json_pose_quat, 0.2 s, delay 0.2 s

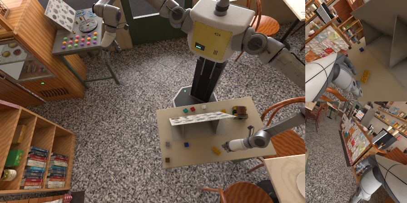R 503 -438 555, 0 0 -100, 100 0 0, 104, tips 9 -10 133, 25 112 135, 6 113 135, -11 113 131. L 479 418 121, -1 -1 -100, -68 73 0, 9, tips 17 -32 122, 18 -69 124, 7 -47 80, -11 -43 72. Base. Camera 886 225 1268, -32 -34 -88, -58 81 -11
{"right": {"position": [0.503, -0.438, 0.555], "rotation": [0.000, 0.706, 0.708, 0.001], "gripper": 0.104, "thumb": [0.009, -0.010, 0.133], "index": [0.025, 0.112, 0.135], "middle": [0.006, 0.113, 0.135], "ring": [-0.011, 0.113, 0.131]}, "left": {"position": [0.479, 0.418, 0.121], "rotation": [0.005, 0.366, -0.931, 0.002], "gripper": 0.009, "thumb": [0.017, -0.032, 0.122], "index": [0.018, -0.069, 0.124], "middle": [0.007, -0.047, 0.080], "ring": [-0.011, -0.043, 0.072]}, "base": [0.000, 0.000, 0.000]}

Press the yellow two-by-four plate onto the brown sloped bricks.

{"left": {"position": [0.527, 0.401, 0.115], "rotation": [0.000, 0.500, -0.866, 0.002], "thumb": [0.017, -0.033, 0.122], "index": [0.018, -0.069, 0.123]}}
